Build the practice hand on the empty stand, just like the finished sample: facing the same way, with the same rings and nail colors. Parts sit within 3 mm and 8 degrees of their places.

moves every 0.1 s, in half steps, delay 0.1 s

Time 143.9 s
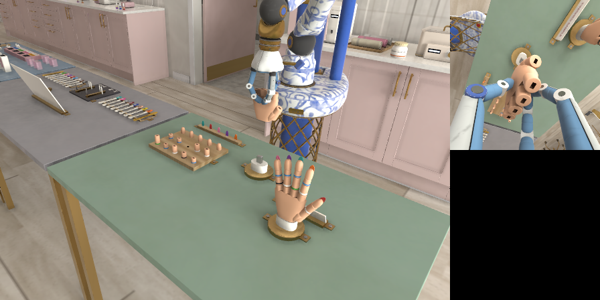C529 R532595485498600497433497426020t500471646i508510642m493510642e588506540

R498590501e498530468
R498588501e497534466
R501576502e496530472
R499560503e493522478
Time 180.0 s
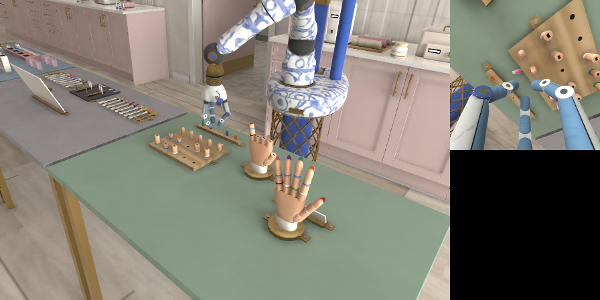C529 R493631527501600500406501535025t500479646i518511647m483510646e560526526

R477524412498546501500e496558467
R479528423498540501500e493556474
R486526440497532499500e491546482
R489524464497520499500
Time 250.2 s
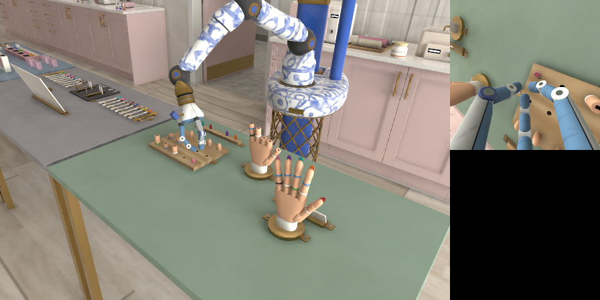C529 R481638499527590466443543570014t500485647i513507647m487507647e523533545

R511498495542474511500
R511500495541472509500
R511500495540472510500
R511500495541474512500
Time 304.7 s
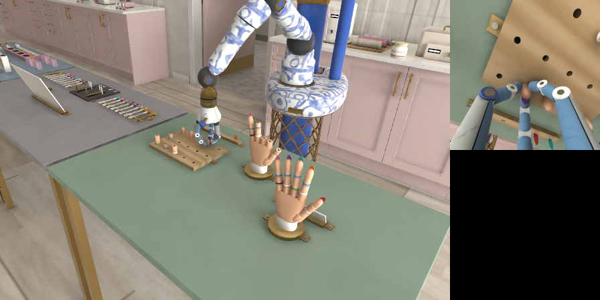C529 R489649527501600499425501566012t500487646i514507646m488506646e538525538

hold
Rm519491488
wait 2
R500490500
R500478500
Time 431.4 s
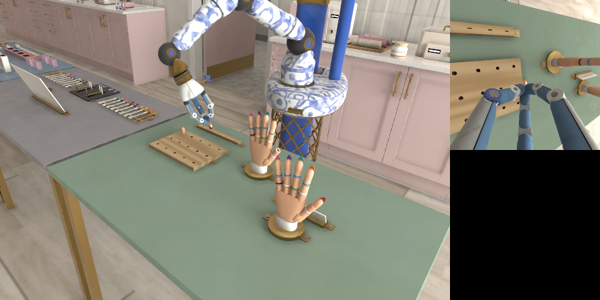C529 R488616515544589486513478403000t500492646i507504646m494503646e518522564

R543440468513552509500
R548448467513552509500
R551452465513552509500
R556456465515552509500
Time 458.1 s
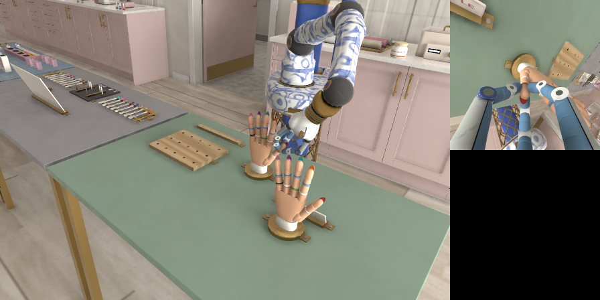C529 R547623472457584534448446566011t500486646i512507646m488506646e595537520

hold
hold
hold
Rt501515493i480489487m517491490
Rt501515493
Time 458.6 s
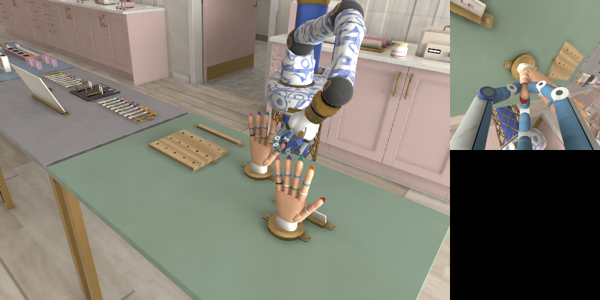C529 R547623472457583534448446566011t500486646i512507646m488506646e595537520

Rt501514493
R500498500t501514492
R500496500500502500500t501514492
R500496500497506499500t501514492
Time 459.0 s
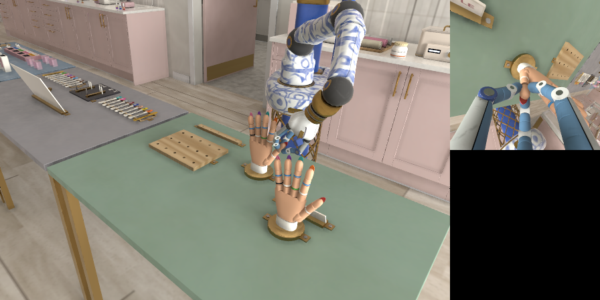C529 R547622472457584535448446567011t500486646i512507646m488507646e595537520

R500500500497506499500t501514493
R498502501t501514493
R498504501t501514493
R497504502t501514492
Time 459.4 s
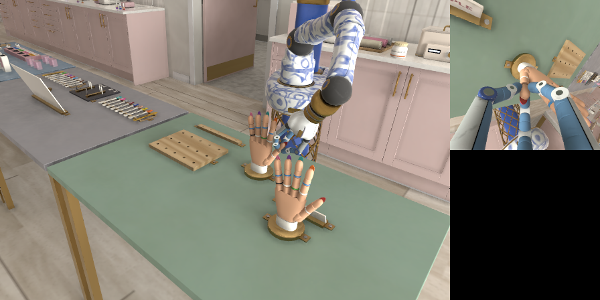C529 R547623472458584535450447568011t500486646i512507646m488507646e595537520

R498506504502498499500t501514492
R496506505505492497500t501514492
R500500500500500500500t501514493m517491489
R499498498497506502500t501514493
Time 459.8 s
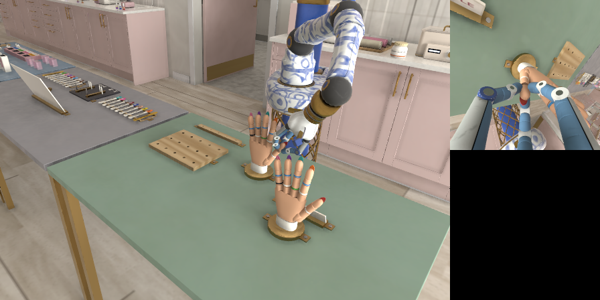C529 R547623472458584535448447567011t500486645i512507646m488507646e595537520

Rt501514493
Rt501514493
Rt501514493
Rt501514493
Rt501514493
R503494498t501514493
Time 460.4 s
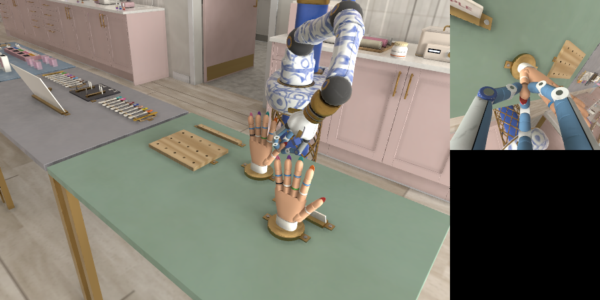C529 R547623472458584535450447568011t500486646i512507646m488507645e595537520

R506486494t501514493
R507482493t501515493m517491490
R507484493t501515493
R505490497t501515492
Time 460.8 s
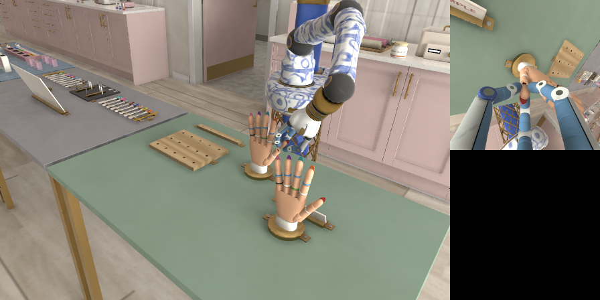C529 R549619471458584535450447568011t500486646i512507646m488507646e595536521

Rt501515492
R500500500t501514492
Rt501514492
Rt501514492
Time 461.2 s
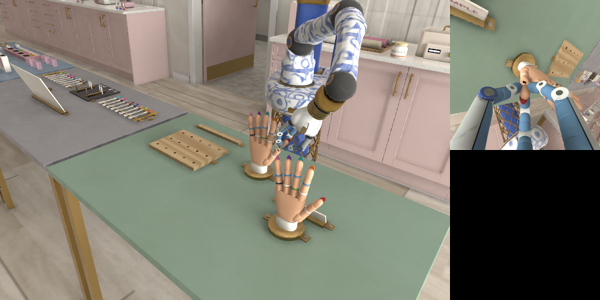C529 R549619470458584535450447568011t500486646i512507646m488507646e595536521

Rt501514492
Rt501514492
Rt501514492
Rt501514492
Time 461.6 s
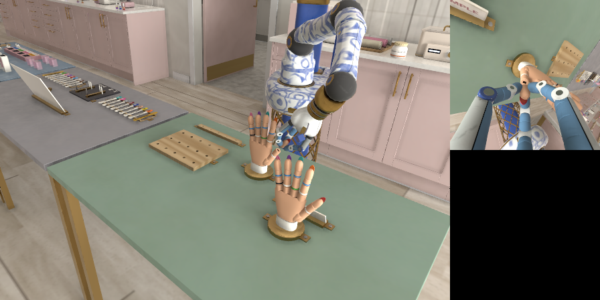C529 R549619470458584535450447568011t500486646i512507646m488507646e595536521

Rt501514492
Rt501514493
R499504503t501514493
R496508505500502500500t501514493
R496508505t501514493i480488487
R496508505502502499500t501514493
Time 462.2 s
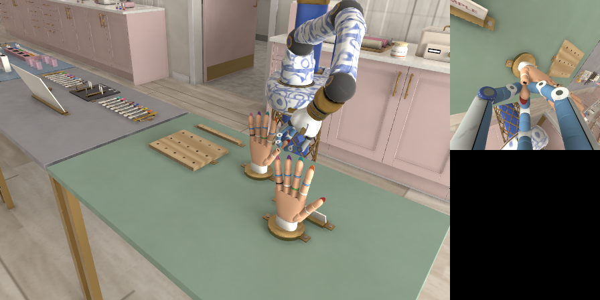C529 R548620471459584535450447569012t500486646i512507646m488507646e595536520

R498506504t501515493
R497506502t501515493
R498506504t502515492i480489487
R498506504t502515492
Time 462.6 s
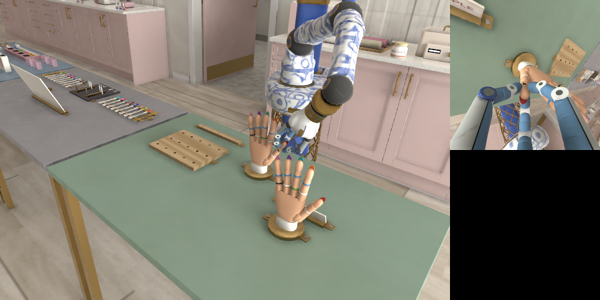C529 R548622472459584536450446568012t500486646i512507646m488507646e594537520

R497504502t502515492
R497504502t502514492
R498504504501496497500t502514492
R498504504504490495500t502514492
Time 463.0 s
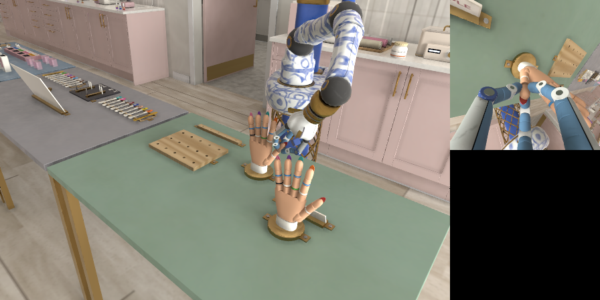C529 R547623472459584536449447568011t500486646i512507646m488507646e594537520

R498504504507484493500t502514492
R498506504507484493500t502514492
R498504504504490495500t502514492
R498504504t502514493
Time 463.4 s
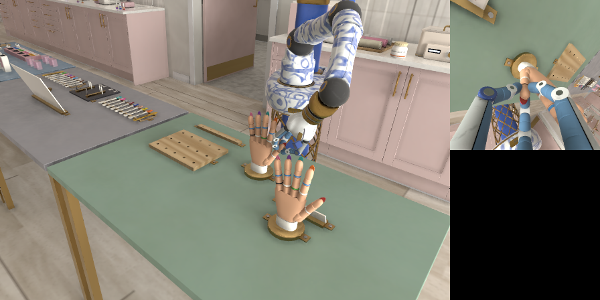C529 R547624473459584536441446560012t500486646i512507646m488507646e593536520

Rt502514493
Rt502514493i480488487
Rt502514493
Rt502515493
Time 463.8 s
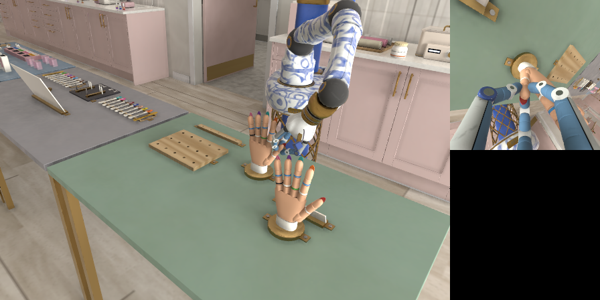C529 R547625473460584535440446560012t500486646i512507646m488507646e593536520

R498500501502498499500t501513494i483489489m515492492
R498500501502496499500t501510495i486491491m511495494
R500500500503494498500t501508496i488493494m509496496
Rt501507497i490494495m507497497
Rt501506497i492494495m506498497
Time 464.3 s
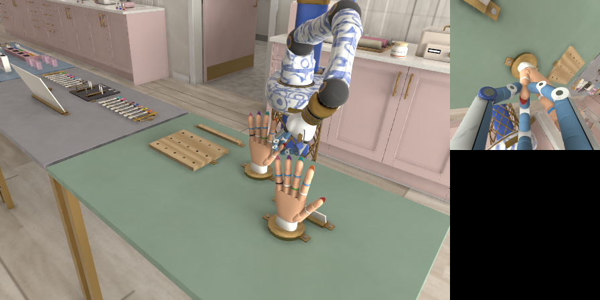C529 R547624473459584536438446557013t500486646i512508646m487507646e593536520

R498500501t501505498i493494496
Rt500503498i495496497m504499498
Rt500501500i498499500m501500500
Rt500499500i500501500m500500501
Ri501501500m499501500
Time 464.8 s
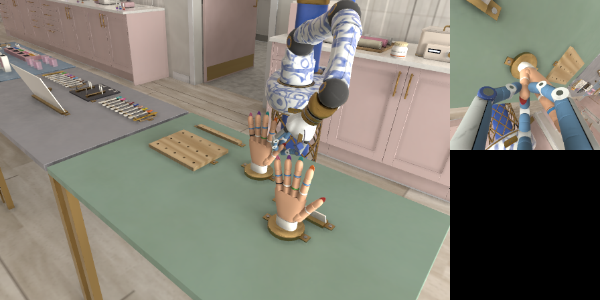C529 R547624473459584536438446557015t500485646i513508647m486507646e593536520

Rt500498500i502501500m499501500
Rt500498500i502501500m498501500
Rt500497500i503502500m497502500
hold
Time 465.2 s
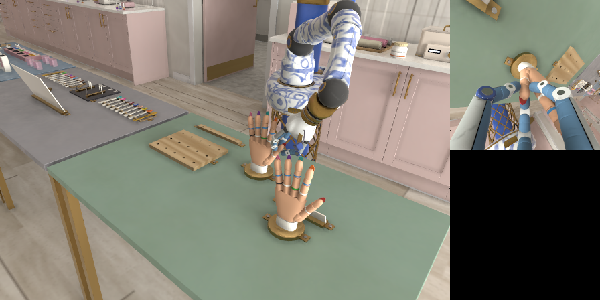C529 R546625473459584536438446557020t500482647i515510647m484509647e593536520

Rt500498500i503501500
Ri502500500
R502498499t500497500i503501500m498502500
R505492497t500492500i507503500m493504500
R507482493m494504500
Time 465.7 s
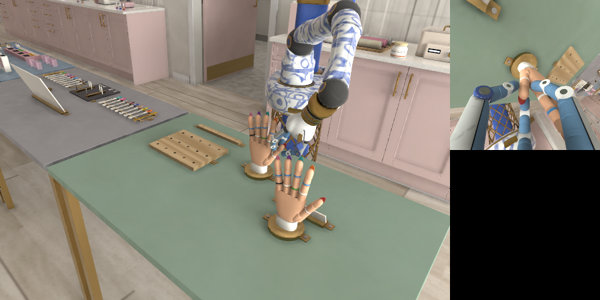C529 R547624473459584536438446557026t500479647i518511647m482510647e593536520

R515468486
R521454482
R525436479i501501500
R525426477
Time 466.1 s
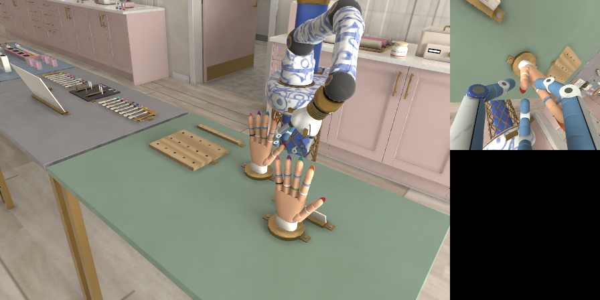C529 R551614469459584536438446557039t500472647i524514647m476514647e594534521

R520432480
R516446485
R511464491500500500500
R506478494
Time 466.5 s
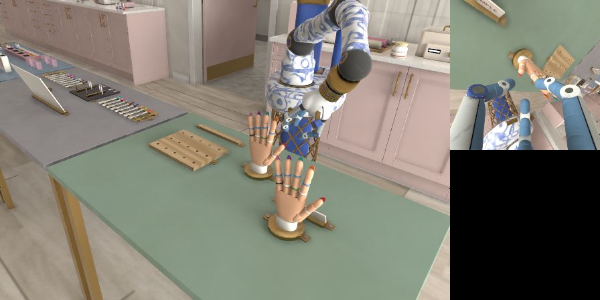C529 R555602466459584535438446557039t500472647i524514647m476514647e594533522

hold
R500498500
hold
hold
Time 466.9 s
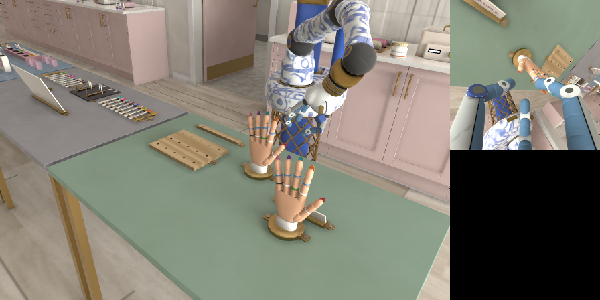C529 R555600466459584535438446557039t500472647i524514647m476514647e593533522

hold
hold
hold
hold
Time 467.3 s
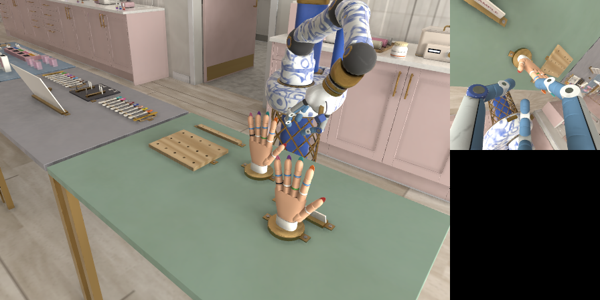C529 R555600466459584535438446557039t500472647i524514647m476514647e593533522

hold
hold
hold
hold
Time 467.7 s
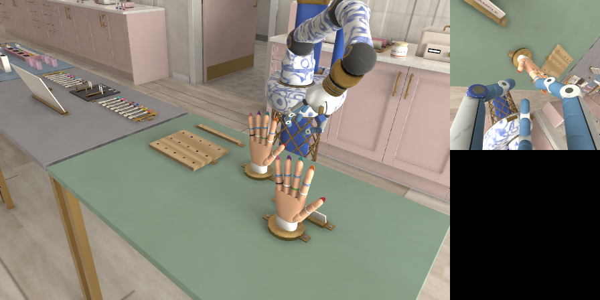C529 R555600466459584535438446557039t500472647i524514647m476514647e593533522

done
